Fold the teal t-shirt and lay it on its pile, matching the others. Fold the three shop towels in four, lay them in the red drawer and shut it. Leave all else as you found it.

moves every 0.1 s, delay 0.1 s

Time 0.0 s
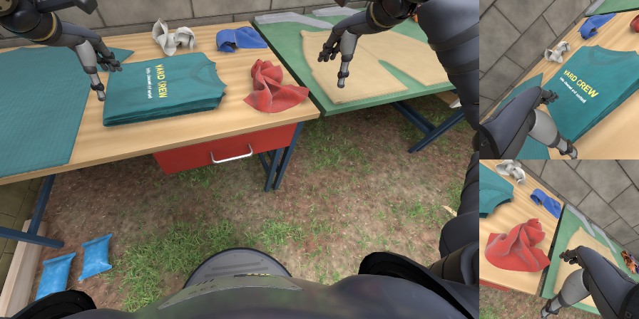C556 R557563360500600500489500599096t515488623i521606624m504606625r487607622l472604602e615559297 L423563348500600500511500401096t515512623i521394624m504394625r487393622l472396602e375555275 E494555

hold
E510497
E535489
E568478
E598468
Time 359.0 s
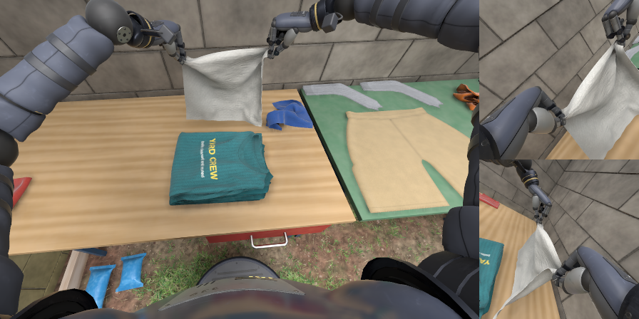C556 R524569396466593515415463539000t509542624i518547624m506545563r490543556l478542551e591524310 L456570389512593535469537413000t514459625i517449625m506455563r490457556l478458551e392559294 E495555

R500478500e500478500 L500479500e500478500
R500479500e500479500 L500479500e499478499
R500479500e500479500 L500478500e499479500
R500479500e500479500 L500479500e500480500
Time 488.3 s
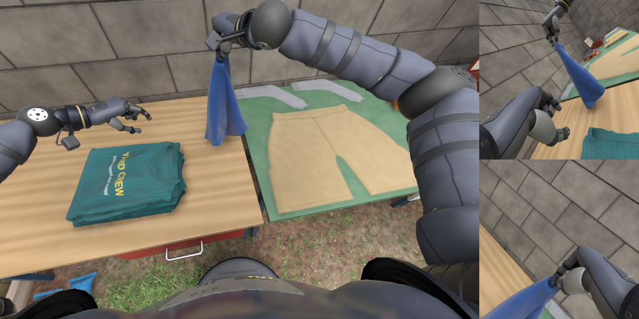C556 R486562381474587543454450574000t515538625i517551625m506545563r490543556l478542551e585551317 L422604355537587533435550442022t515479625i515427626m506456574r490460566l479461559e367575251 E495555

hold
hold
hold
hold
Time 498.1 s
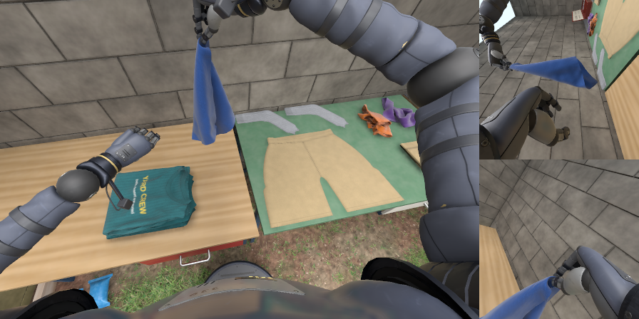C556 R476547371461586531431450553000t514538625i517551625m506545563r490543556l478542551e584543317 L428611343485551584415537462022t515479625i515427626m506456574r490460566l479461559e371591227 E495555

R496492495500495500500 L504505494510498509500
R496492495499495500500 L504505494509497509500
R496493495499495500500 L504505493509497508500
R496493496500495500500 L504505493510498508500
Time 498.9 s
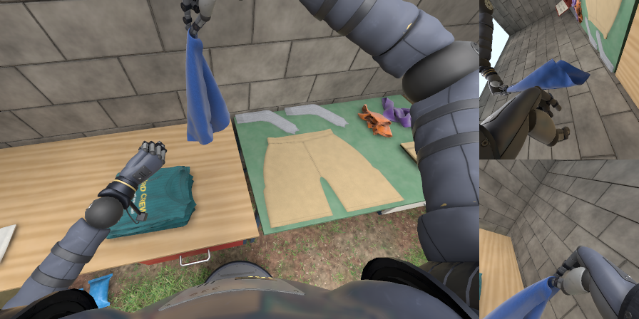C556 R472541367456586524424450541000t514538625i517550625m506545563r490543556l478542551e581542318 L430614338469518593410525465022t515479625i515427626m506456574r490460566l479461559e391612213 E495555

R496493495500495500500 L504505494509498508500
R496493495500495500500 L504505494510498508500
R495493495500495500500 L503506494510497508500
R495493496500495500500 L503506494510497509500
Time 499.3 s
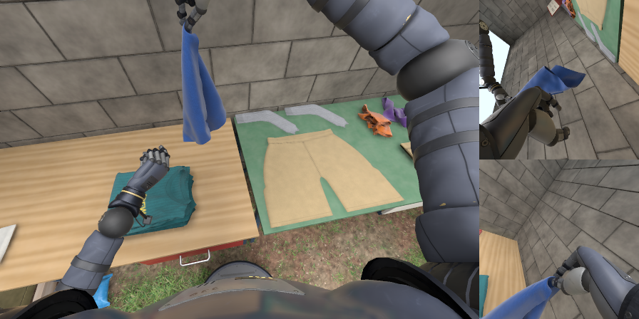C556 R470538365454586520421450535000t514538625i517550625m506545563r490543556l478542551e579541319 L432616335465500594408519466022t515479625i515427626m506456574r490460566l479461559e404619206 E495555

R496492496500495500500 L503505494510498509500
R496492495500495500500 L503505495510498508500
R496492496500495500500 L503506495509498508500
R496493496500494500500 L503505495509498508500
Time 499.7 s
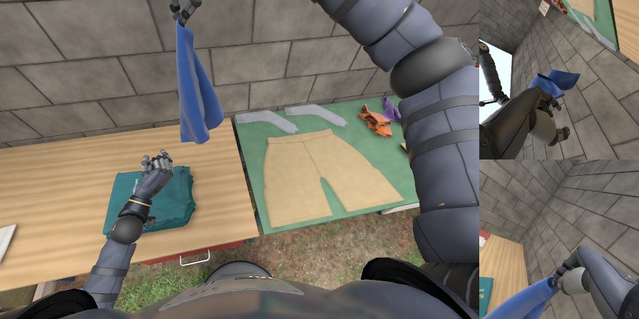C556 R468534363453587516418450529000t514539625i517550625m506545563r490543556l478542551e576541320 L433618333463482591407512464022t515479625i515427626m506456574r490460566l479461559e419624201 E495555

R495493496500494500500 L503505495510498509500
R495493495500495500500 L503505495510498509500
R496493496500495500500 L503505495509498508500
R496493496500495500500 L502505495509498507500
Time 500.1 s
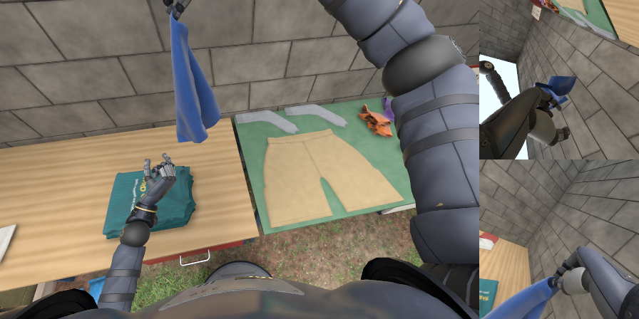C556 R466531361452587512416450522000t513539625i517550625m506545563r490543556l478542551e572541320 L434620330464464586407505463022t515479625i515427626m506456574r490460566l479461559e432627200 E495555

R496494496500496500500 L502504496508498507500e510502503
R497495497500497500500 L501503497506498505500e501500502
R498497498500498500500 L500502498504499503500
L500501499502500502500
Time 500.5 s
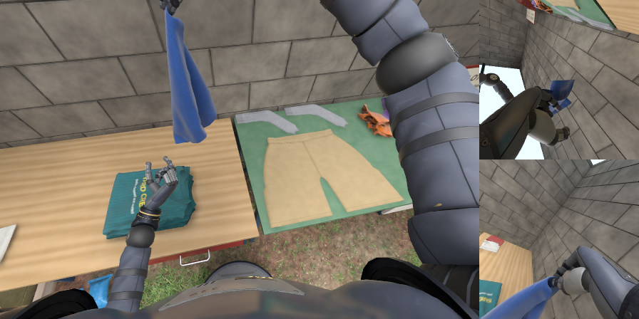C556 R465529359451587510415450517000t513539625i517550625m506545563r490543556l478542551e569540321 L435621328465452580408500461022t515479625i515427626m506456574r490460566l479461559e437628201 E495555

hold
hold
hold
hold
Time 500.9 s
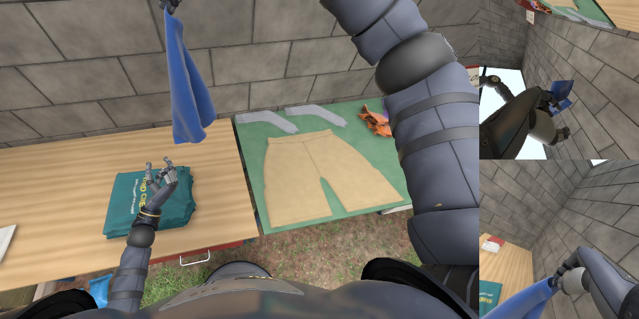C556 R465529359451587509415450516000t513539625i517550625m506545563r490543556l478542551e569540321 L435621328466450580408500461022t515479625i515427626m506456574r490460566l479461559e437628201 E495555

hold
hold
hold
hold
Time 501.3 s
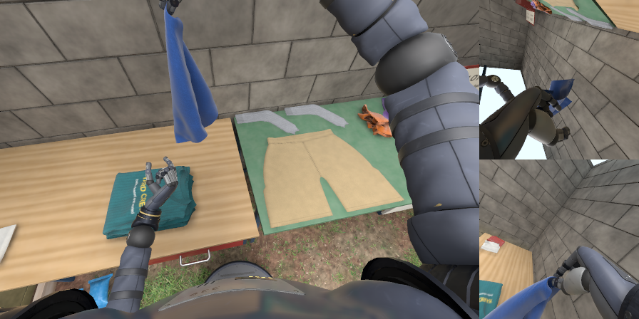C556 R465529359451587509415450516000t513539625i517550625m506545563r490543556l478542551e569540321 L435621328466450580408500461022t515479625i515427626m506456574r490460566l479461559e437628201 E495555

hold
hold
hold
hold
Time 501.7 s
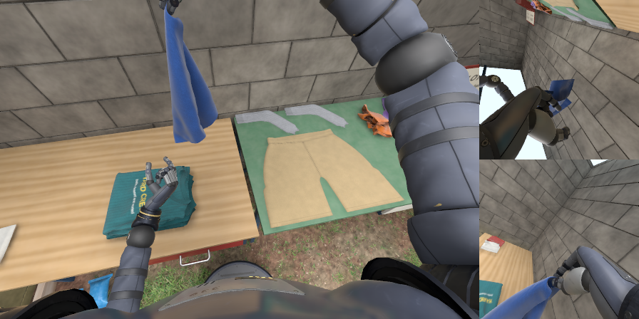C556 R465529359451587509415450516000t513539625i517550625m506545563r490543556l478542551e569540321 L435621328466450580408500461022t515479625i515427626m506456574r490460566l479461559e437628201 E495555

hold
hold
hold
hold
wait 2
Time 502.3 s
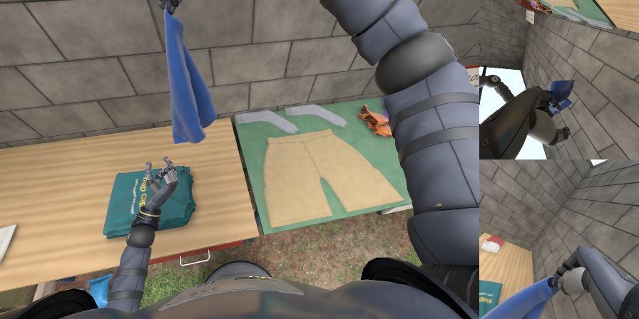C556 R465529359451587509415450516000t513539625i517550625m506545563r490543556l478542551e569540321 L435621328466450580408500461022t515479625i515427626m506456574r490460566l479461559e437628201 E495555

hold
hold
hold
hold
